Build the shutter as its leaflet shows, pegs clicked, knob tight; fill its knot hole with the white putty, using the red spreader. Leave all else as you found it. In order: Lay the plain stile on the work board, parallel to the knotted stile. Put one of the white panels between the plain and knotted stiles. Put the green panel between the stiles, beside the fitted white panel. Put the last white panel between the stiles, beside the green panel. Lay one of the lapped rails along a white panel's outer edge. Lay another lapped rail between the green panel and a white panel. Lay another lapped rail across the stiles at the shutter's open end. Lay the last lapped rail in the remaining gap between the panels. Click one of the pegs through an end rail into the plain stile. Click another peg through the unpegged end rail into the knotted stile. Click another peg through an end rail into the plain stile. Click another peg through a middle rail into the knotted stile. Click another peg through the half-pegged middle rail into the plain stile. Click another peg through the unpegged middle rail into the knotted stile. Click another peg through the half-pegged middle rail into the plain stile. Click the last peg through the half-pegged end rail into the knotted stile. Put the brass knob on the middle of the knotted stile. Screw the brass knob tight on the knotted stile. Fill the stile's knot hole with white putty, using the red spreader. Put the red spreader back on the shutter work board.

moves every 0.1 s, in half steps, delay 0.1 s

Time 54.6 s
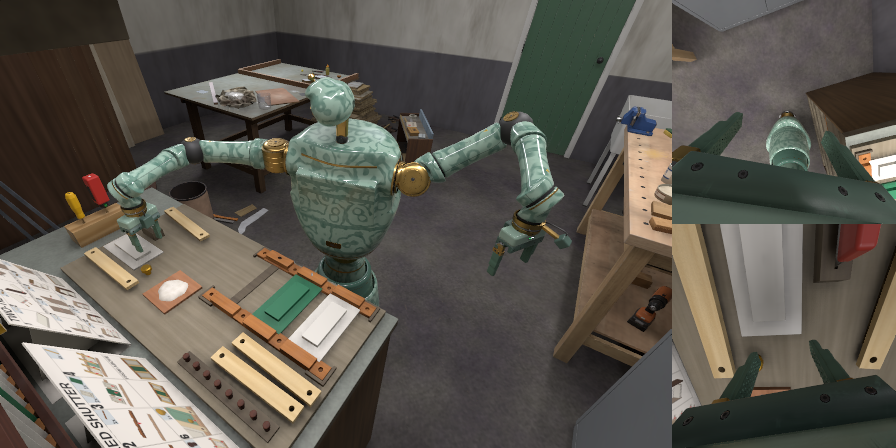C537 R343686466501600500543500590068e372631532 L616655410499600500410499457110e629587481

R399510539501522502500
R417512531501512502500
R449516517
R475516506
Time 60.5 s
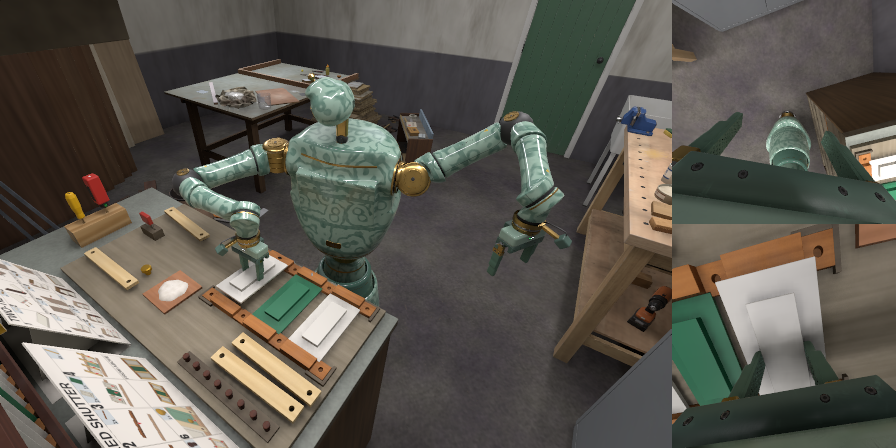C537 R438691435497600496417500556053e383637483 L616655410499600500410499457110e629587481

R500508500
R501508502
R501508504
R501508504
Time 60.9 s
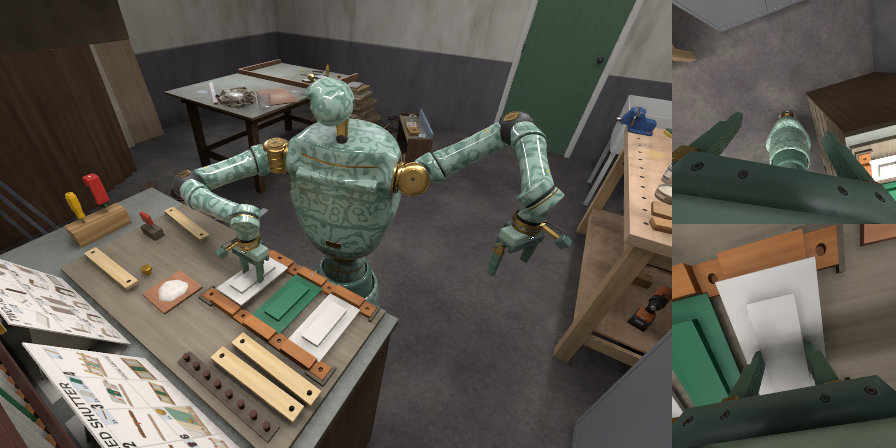C537 R438694435497600496417500556053e383638483 L616655410499600500410499457110e629587481

R501510504501500497500
R501510502503500497500
R500508500503500497500
R500508500
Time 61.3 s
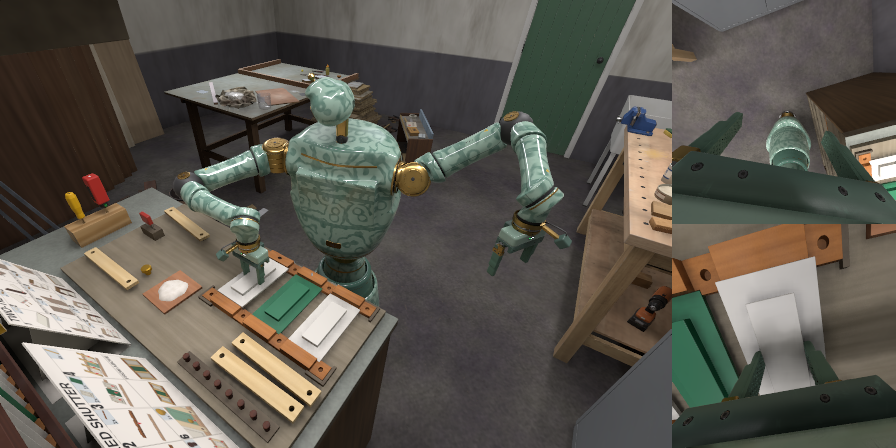C537 R438696436499600497417501556053e383640484 L616655410499600500410499457110e629587481

R500508500502500499500
R500508500504500499500
R500508500
R500508500
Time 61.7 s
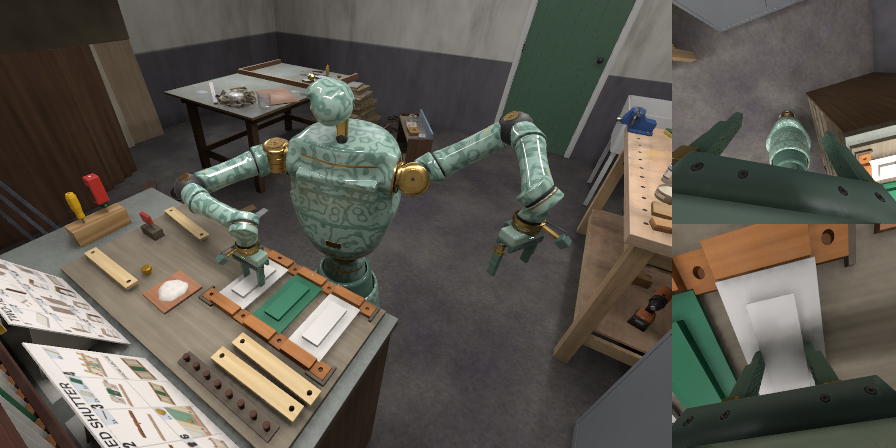C537 R438698435500600500417500556053e383641483 L616655410499600500410499457110e629587481

hold
hold
hold
R500498500
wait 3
R500500500500500500515
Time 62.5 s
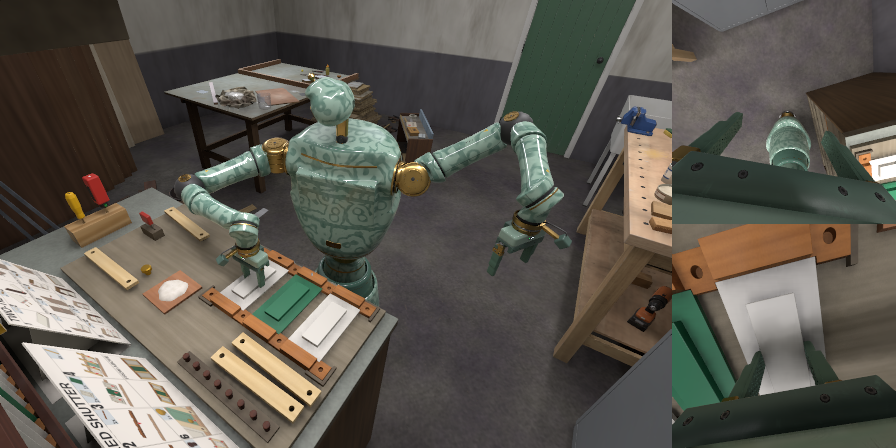C537 R438698435500600500417500556053e383641483 L616655410499600500410499457110e629587481

hold
hold
hold
R501494502
R501484502
